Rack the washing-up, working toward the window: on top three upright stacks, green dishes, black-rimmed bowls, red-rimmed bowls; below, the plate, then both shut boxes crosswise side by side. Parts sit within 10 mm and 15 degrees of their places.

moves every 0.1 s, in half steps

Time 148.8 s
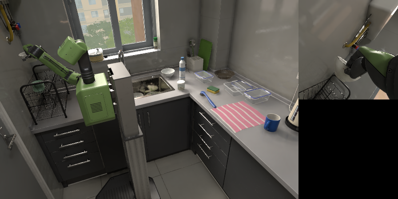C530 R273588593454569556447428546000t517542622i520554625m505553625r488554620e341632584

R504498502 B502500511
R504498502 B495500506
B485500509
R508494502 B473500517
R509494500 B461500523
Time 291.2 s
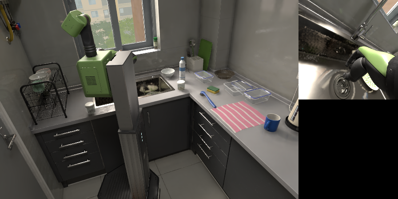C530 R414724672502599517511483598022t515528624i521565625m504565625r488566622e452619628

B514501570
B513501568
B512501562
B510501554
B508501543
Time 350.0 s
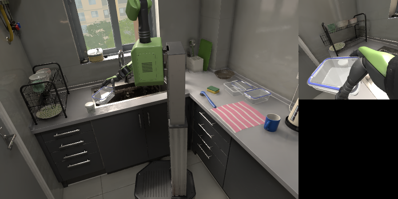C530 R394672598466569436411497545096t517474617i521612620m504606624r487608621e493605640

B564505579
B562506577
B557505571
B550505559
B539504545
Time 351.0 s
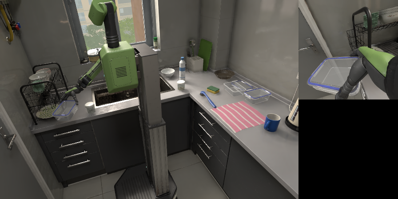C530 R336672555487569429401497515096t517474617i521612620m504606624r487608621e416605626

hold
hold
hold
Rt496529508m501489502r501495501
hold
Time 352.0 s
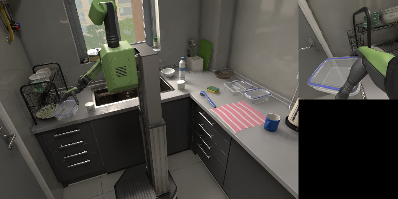C530 R336673556490569428401497512096t516474617i521612620m504606624r487607621e416604626

R505516544497476500500
R506516560497474503500
R506512573497474503500
R506504584496478501500
R504498594496484501500
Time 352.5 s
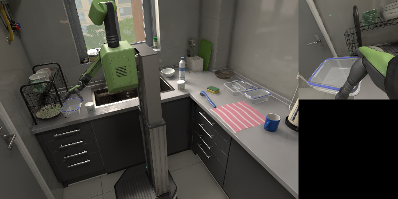C530 R338676573505567426401496490096t516474617i521612620m503606624r487608621e413599626

R501496602496494501500
R496496603496502501500
R492496604497512500500
R489498601497518500500
R484500596499526499500
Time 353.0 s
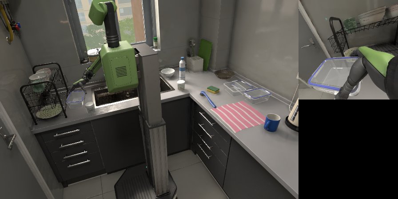C530 R337675599502565424400495492096t516474617i521612620m503606624r487608621e414601626

R479502592497532497500
R473506581497536497500
R471508567500536497500
R468510556500536497500
R466508549500536497500
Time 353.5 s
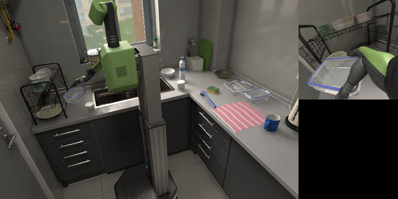C530 R329677622478565427403497526096t516474617i521612620m503606624r487608621e415606625

R467510544499536496500
R466510539499536496500
R466512534500536497500
R465510529500536500500
R468510524500536500500
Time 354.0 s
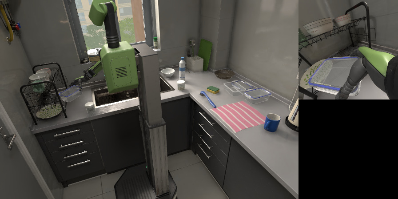C530 R319680633457565437417500556096t516474617i521612620m503606624r487608621e415610624

R469510520500536500500
R469508517501538499500
R471508513501538501500
R473508509501536501500t498529508m501488502
R471508504501536501500
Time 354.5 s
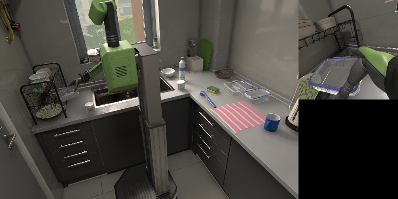C530 R310682638438565456441499581096t516474617i521612620m503606624r487608621e415615621

R469508498501536501500
R466508493501536501500
R464510487501534501500
R460512482500530500500
R461512481500520500500
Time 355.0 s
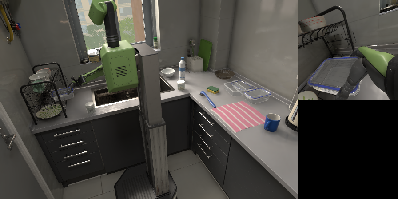C530 R301685636427565478470499595096t516474617i521612620m504606624r487608621e410628613

R468510483500512500500
R483504491
R494500497
hold
hold
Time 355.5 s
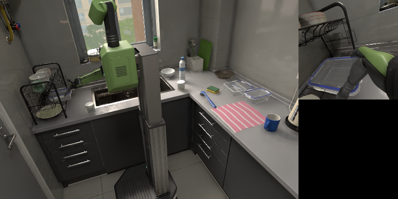C530 R296687634427565481475499597096t516474617i521612620m504606624r487608621e406632608

R499498499
R490502498
R479508495
R467512490500500503500
R458512487
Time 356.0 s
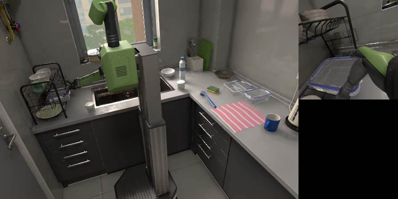C530 R292688633426565481474499597096t516474617i521612620m504606624r487608621e402635604

R454510485t499529508
R454506485
R460504488e452506465
R467504490499500501500e458502471
R478508493
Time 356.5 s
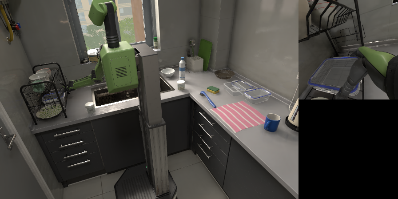C530 R281691630426564481474499597096t517474617i521612620m504606624r488608621e389637593

R489506497
R497508497
R500504500
R501502501
hold
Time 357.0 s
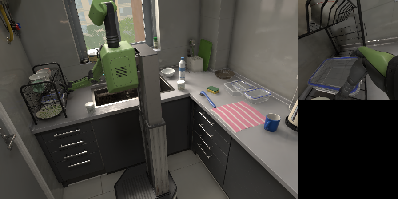C530 R279693629426564480474500597096t517474617i521612620m504606624r488608621e385636590

R500500500500500500500
hold
hold
Rt499527509i499478506m500491502r500498501
Rt498507503i500493503m500497501r500499500
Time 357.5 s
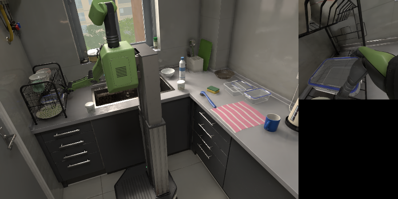C530 R279693629426565480474500597096t517473616i521612621m504606624r487608621e385636590

R500498500t500500499i500501499m500501500r500501500
Rt500498499i500502499m500502500r500502499
Rt500497498i500503498m500502500r500503498
Rt497496497i500503498m500503499r500504497
Rt499493493i500511491m500517487r501512492
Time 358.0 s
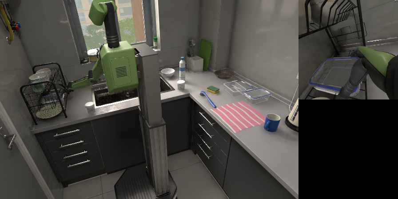C530 R279693629426564480474500597096t515469614i521617618m503612623r487613618e385636590

Rt498495494i500509493r501510493
Rt500499498i500505496m501511492r500510493
Rt500503502m501502499
hold
hold
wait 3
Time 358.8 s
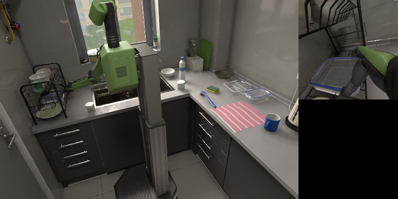C530 R279693629426564480474500597096t516468611i521624612m504625613r487625609e385636590

R503498497t499501500
R507498496
R522494504
R542492511
R567490517
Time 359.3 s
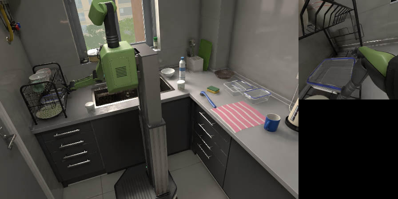C530 R285692630426565480474500597096t515469611i521624612m504625613r487625609e392637595

R584488521500502497500
R587484510498510491500
R580482493496518490500
R569482478498524489500
R561484472501528489500
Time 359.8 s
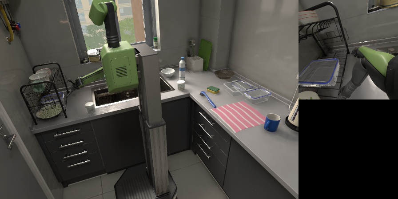C530 R307687631429570490489503599096t515469611i521624612m504625613r487625609e412630612

R560482468502530490500
R561480466503530492500
R561478463503530492500
R560476462505530490500
R563474459505530490500
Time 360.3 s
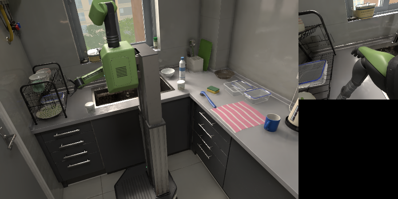C530 R323681622436576511516499599096t515469611i521624612m504625613r487625609e417627615

R564472458503530492500
R561472461503528492500
R557472465503526492500
R544478471502520493500
R529486479500514494500
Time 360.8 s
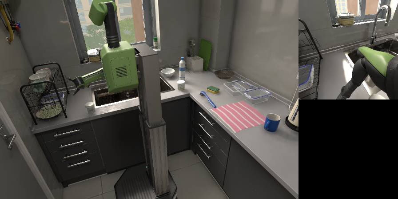C530 R339674614445579526537496593096t515469611i521624612m504625613r487625609e419631613

R515494489
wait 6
R499500499
hold
hold
hold
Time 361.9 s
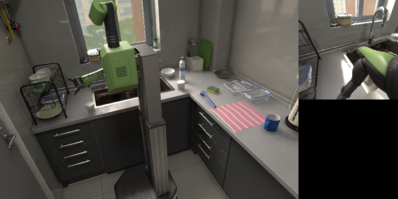C530 R340674613446580527539495592096t515469611i521624612m504625613r487625609e419632612

B497500497
B489500487
B476501472
R508498503 B464501458
B453502447
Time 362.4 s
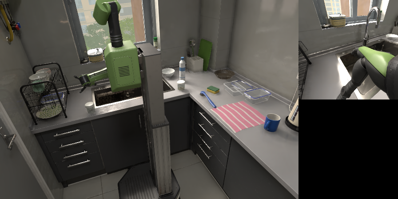C530 R355674624449580531546495589096t515469611i521624612m504625613r487625609e435632618

B445503438
R504498501 B439504430
R503498500 B437504428
B436504427
B438504430
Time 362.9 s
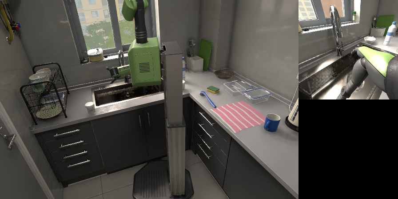C530 R421674653458580543567495574096t515469611i521624612m504625613r487625609e495631627

B444504435
B451503444
R494500498 B460502456
B472501469
R494500500 B485501482
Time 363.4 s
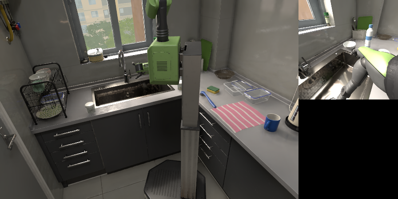C530 R474674663466579551580496560096t515469611i521624612m504625613r487625609e541631623

B495501492
R491500501 B500501493
R494500500 B501501486
B501501476
R506500500 B500501468
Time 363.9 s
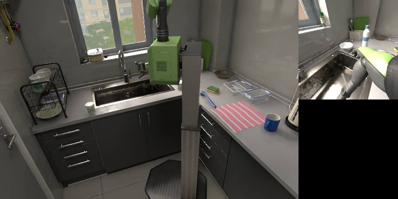C530 R480674665469580552583495556096t515469611i521624612m504625613r487625609e547632622

R504500499 B500501462
B500501456
B500501450
R500500500 B500501443
B500501438
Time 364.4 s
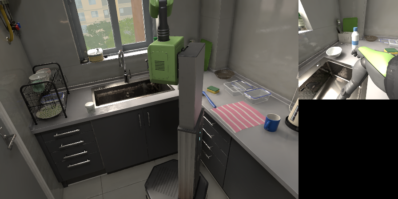C530 R507674671479580556591495541096t515469611i521624612m504625613r487625609e565632617

B500501433
B500501428
B501501424
R502498498 B501501421
B500501419
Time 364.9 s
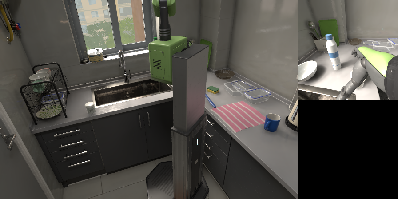C530 R551674671495580560599495515096t515469611i521624612m504625613r487625609e592631603

R502500500 B500501417
B501501416
B501501415
B501501415
B501501416
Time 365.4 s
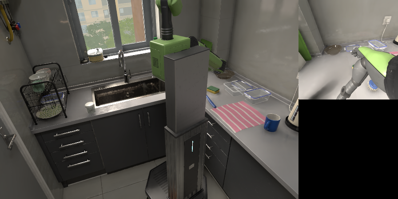C530 R599674655514580559599495484096t515469611i521624612m504625613r487625609e617631579

B501501418
B501501421
B501501425
B501501428
B501501433
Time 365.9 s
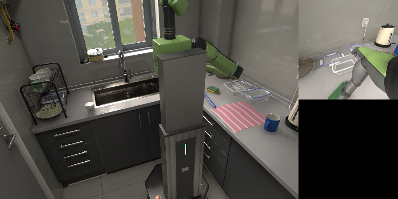C530 R637674629530580553590495456096t515469611i521624612m504625613r487625609e632631550

B501501438
B501501443
R499498502 B501501449
B501501456
B501501463
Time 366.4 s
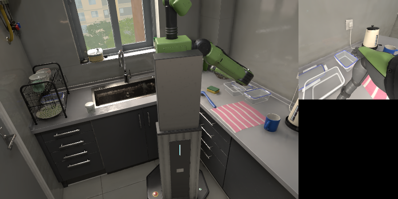C530 R658674604540580545579495439096t515469611i521624612m504625613r487625609e637631528

B501501470
B500501478
R499498502 B500501486
B500501494
hold
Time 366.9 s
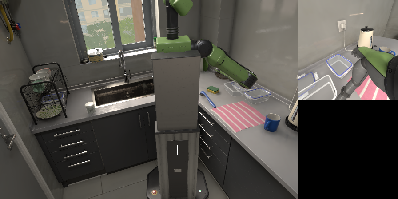C530 R665674594543580542574495433096t515469611i521624612m504625613r487625609e638632520

R499500502
hold
hold
B500500500
R500506500e500508500
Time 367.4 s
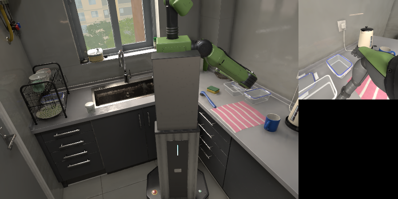C530 R664674595543580542574495433096t515469611i521624612m504625613r487625609e638632520

R500520500e500520500
R500528500e500530500
R499524502e500526500
hold
R498502499
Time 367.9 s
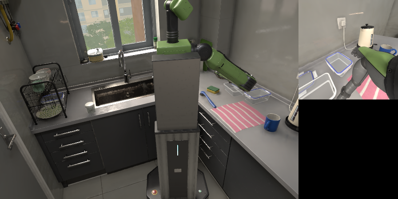C530 R665679595543580542574495433096t515469611i521624612m504625613r487625609e638637520

hold
hold
hold
R511502501498506499500t500495496i500505496m500505496r500505496
R522506501498512499500
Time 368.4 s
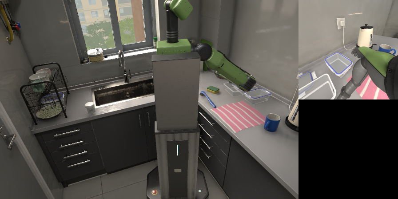C530 R666679595544580541572495431096t515467609i521627610m504628611r487628607e638637521

R536512501498520499500
R552516501497528501500i500501499
R563518502495534502500
R568520501496536503500
R571524500497536505500
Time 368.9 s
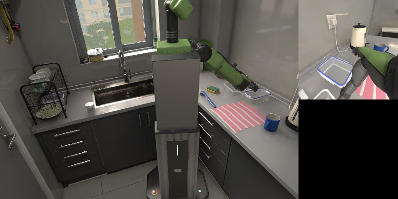C530 R682685594552582524550493414096t515464608i521629608m504630609r487630605e635641531

R571528500496534507500
R564532501497528510500
R554532502498522512500
R538526502498514512500
R521520503500508509500
